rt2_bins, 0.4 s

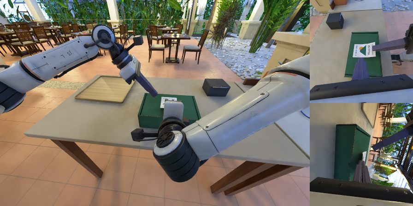R 471 -4 110, 90 3 -43, 43 1 91, 0. L 528 68 140, 12 -58 -81, -98 -21 0, 0. Base. Head 8 40. Camera 154 12 400, 76 11 -64, 14 -99 0

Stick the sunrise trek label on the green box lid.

0 128 128 128 128 128 128 254 128 83 111 128 128 128 255 128 128 128 128 128
